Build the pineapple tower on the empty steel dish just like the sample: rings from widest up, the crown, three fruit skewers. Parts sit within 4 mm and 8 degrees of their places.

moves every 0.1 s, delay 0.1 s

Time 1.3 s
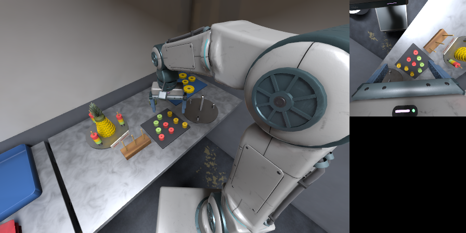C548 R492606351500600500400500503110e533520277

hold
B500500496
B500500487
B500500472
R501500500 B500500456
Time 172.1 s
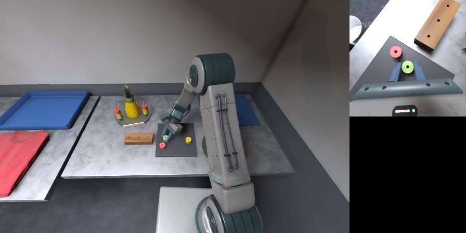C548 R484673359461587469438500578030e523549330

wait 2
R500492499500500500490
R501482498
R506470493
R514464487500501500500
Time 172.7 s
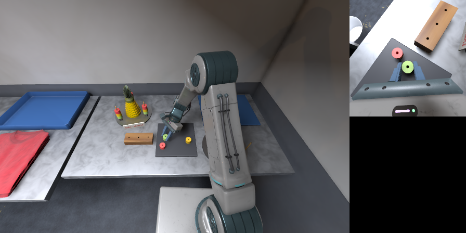C548 R484669359461587469438500578029e523547328

R524466477500502500500
R532471469
R537476466499502500500
R539476467499502500500
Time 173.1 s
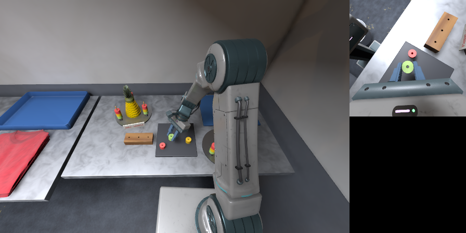C548 R494656349460587470439500580029e528536316

R541476468499502500500
R543476470500502500500
R544476473500502500500
R545475475499502500500
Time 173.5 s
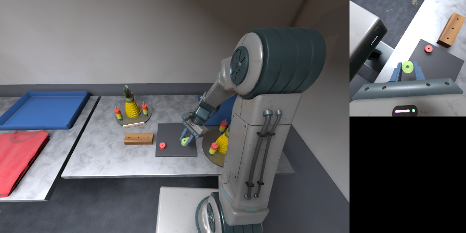C548 R511646337459587472443499582029e536527300

R547475479499502500500
R548475482499502500500
R549474486499502500500
R550474490499502499500
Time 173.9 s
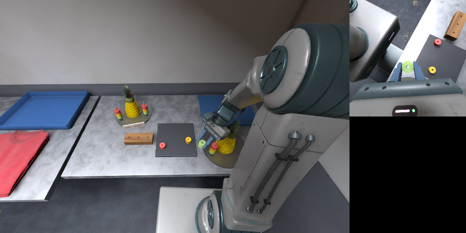C548 R530636329458586473445499584029e540522286

R551474495500502499500
R552475498500502500500
R552475503500502500500
R552475506499502500500
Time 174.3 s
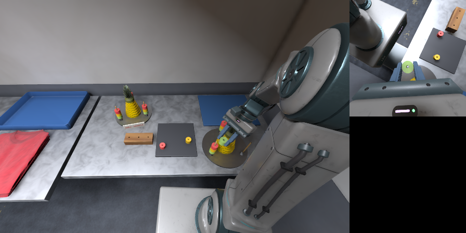C548 R551625327457587475448499585029e543521279

R551476511499502499500
R550478514
R549482517500502500500
R546489517500502500500
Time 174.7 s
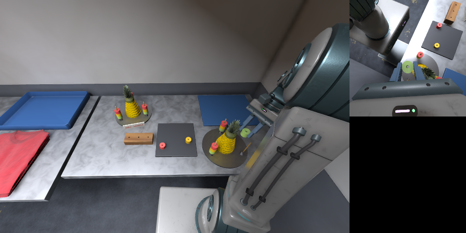C548 R571615332457587475450500587029e548522284

R539505515
R531520512500501500500
R520532509500501500500
R513537505
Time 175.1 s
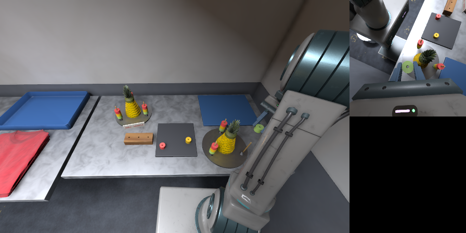C548 R586619337455586476452500588029e555527295

R506539502
R502536501
R500529501
R500520500e501506511
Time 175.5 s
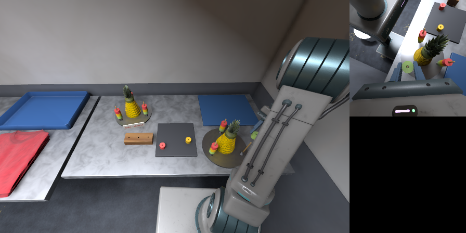C548 R588634338455586476452500588029e560532304

R500512500
R500508500
R500506500
R500504500
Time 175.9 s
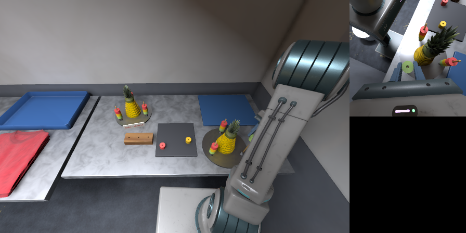C548 R589639338456586476452500588029e561534307

R500502500
hold
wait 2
R500502497
R500505495
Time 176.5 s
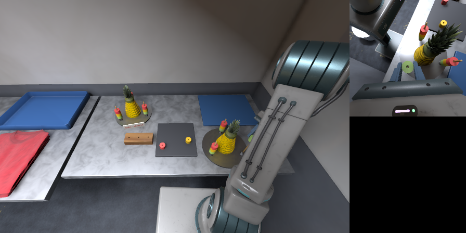C548 R589640338456586476452500588029e561534308

R500509496
R500513498
R500521501
R500528501
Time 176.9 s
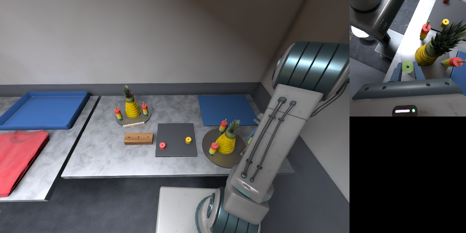C548 R589643337456586476452500588029e562535309

R500534502
R500537502
R500536502
R500532502
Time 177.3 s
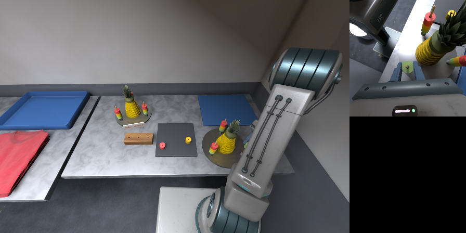C548 R589656337456586476452500588029e566541316

R500523501
R500515500
hold
R500502500
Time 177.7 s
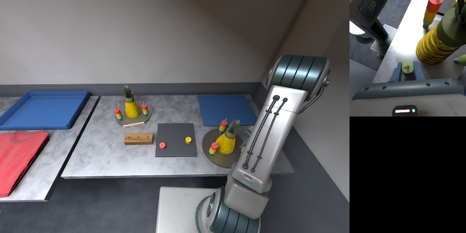C548 R589667338456586476452500588029e569546321

hold
hold
R500500500500500500514
hold
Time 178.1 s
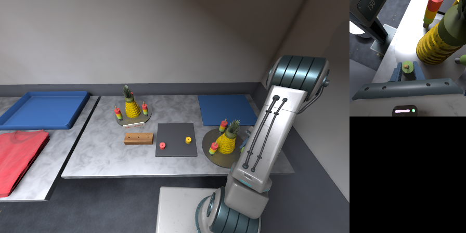C548 R589667338456586476452500588029e570547321

hold
hold
R501496501
R504489502
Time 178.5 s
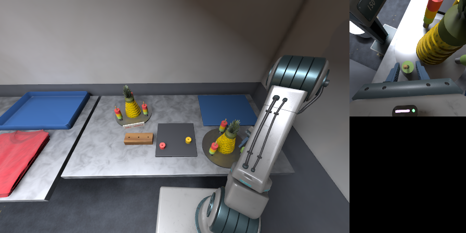C548 R589667338456586476452500588043e570547321

R506475503
R505460503
R503449502
R501444500
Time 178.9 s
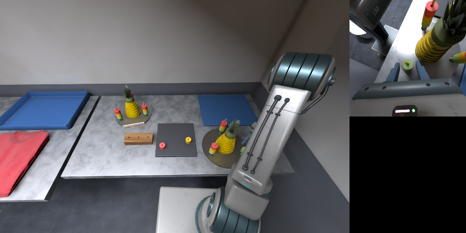C548 R590655339456587476452500588043e566540314

R501443499
R500443500
R499443500
R497443501
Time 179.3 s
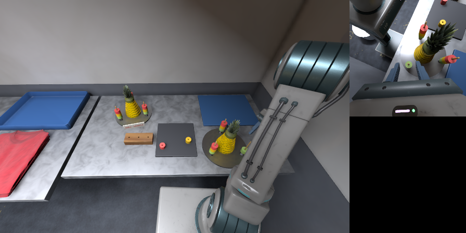C548 R591635339456587476452500588043e561533306

R492445501
R482450504
R470461507
R458475510
